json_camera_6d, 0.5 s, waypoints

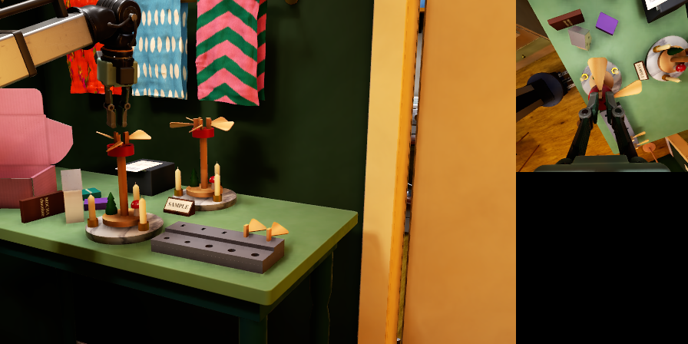R -314 -116 1194, -11 92 37, 77 -16 62, 12. Base. Camera 426, 0 -97 -24
{"arm": {"position": [-0.314, -0.116, 1.194], "rotation": [-0.629, -0.355, 0.692, 0.770, -0.157, 0.619], "gripper": 0.012}, "base": [0.000, 0.000, 0.000]}

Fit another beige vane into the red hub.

{"arm": {"position": [-0.154, -0.035, 1.139], "rotation": [-0.072, -0.289, 0.955, 0.996, 0.038, 0.086], "gripper": 0.024}, "base": [0.000, 0.000, 0.000]}
